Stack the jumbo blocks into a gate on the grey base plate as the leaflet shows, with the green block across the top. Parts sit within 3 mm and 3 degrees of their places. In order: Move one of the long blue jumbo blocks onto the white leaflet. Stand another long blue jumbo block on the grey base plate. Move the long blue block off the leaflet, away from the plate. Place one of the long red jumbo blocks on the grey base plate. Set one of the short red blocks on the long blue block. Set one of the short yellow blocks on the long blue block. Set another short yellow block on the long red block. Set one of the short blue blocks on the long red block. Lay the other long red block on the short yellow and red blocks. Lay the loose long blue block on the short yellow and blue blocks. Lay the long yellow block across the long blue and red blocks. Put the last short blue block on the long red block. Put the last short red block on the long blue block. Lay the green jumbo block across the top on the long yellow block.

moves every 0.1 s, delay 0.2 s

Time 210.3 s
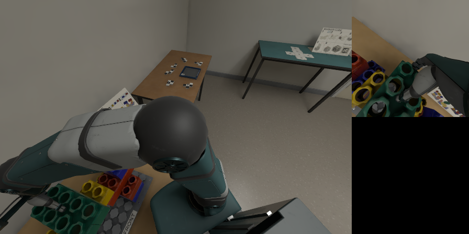C549 R396627263516596477407522529083t515498625i521596626m504597625e497536272

Rt501504501i500497501m500498500
Rt500499500i500501500m500501500
Rt500497500i500503500m500503500
Rt500496500m500505500
Rt500492498i500507499m500509500
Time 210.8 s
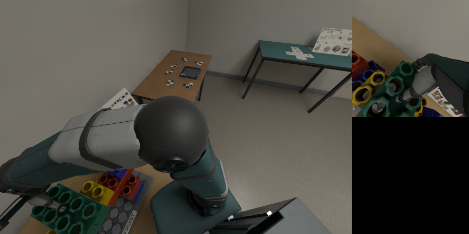C549 R396627263515596477407522529085t515496625i521597626m504597625e498536272

R500500500t500492498i500506499m500507500
Rt500496499i500504499
hold
hold
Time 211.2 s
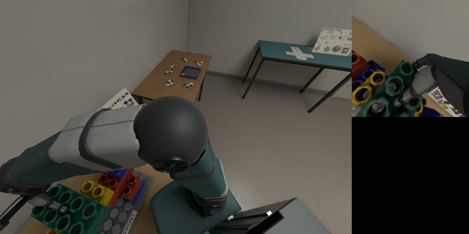C549 R397628263516596477407522530096t515489623i521605625m504606625e497536272

R500498500
R500490500
R500479500
R501468500
R503460501
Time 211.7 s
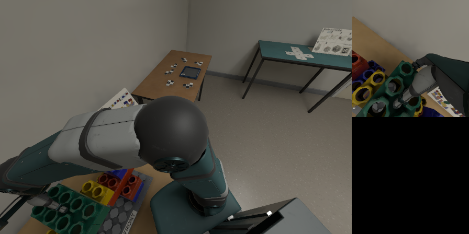C549 R397626263516596477407522530096t515488623i521606624m504607625e498536272

R511458501
R521460502
R530469502
R534479502500501500500
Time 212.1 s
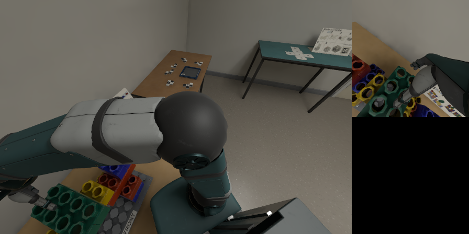C549 R398611264515596477407522530096t515488623i521606624m504607625e505534272

R530488502
R522492502
R511496501
hold
